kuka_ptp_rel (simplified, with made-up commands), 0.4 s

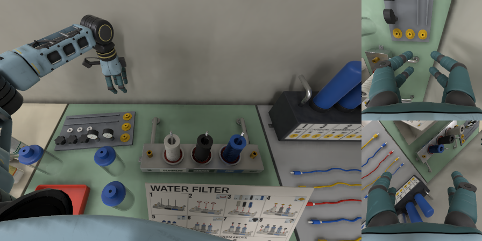R joints 36 106 -22 95 -47 96 115, 375 -435 1254, 12 47 -88, 34 81 48, 112, tips 19 -66 131, 19 66 131, -19 66 131, -19 -66 131. L joints 78 53 -81 73 84 -87 -141, 550 359 1027, 0 -1 -100, 94 33 -1, 33, tips 19 25 131, 19 -25 131, -19 -25 131, -19 25 131. Torso joints 813. Base. Head 13 56. Camera 123 15 1501, 55 12 -83, 22 -98 0

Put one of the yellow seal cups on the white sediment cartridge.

R: PTP_REL {A1 0.10, A2 0.08, A3 -0.18, A4 0.10, A5 0.05, A6 -0.10, A7 -0.03}
L: PTP_REL {A1 -7.78, A2 -5.63, A3 -3.48, A4 -10.25, A5 -0.55, A6 11.68, A7 -2.94}
L: GRIP(33.9)
